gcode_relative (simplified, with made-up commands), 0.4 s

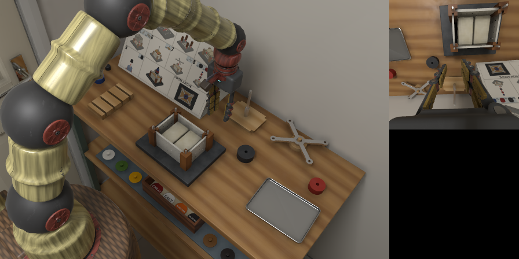R 614 -1 165, -1 0 -100, -2 100 0, 40. Base. Camera -51 -472 1081, 47 41 -78, 68 -73 3

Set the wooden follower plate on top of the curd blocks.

G91 G1 X94.4 Y1.1 Z15.6 A0.3 B-0.2 C-0.5 S40.0
